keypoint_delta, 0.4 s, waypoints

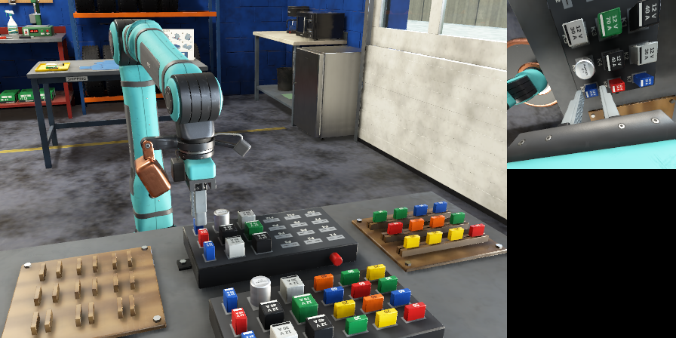R -103 391 782, 0 100 0, 30 0 -96, 30. Camera 460, 0 36 93, 100 0 0

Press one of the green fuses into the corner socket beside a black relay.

R581472518499500500500501500
